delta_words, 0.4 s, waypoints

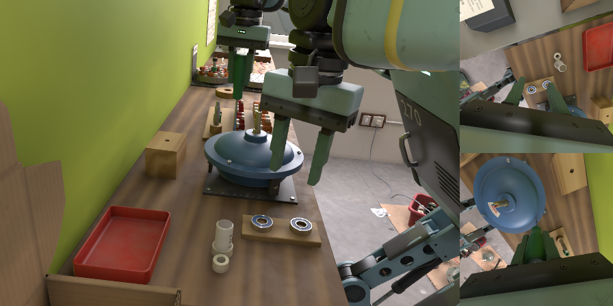R 38 178 809, 0 100 0, -97 0 26, 27. L 107 204 416, -1 100 1, -84 -2 55, 45. Base. Camera 387, 4 42 91, 100 -9 0

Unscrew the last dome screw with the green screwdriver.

R down 3 away 1 ccw 54 close 27 L left 1 tipaway 0
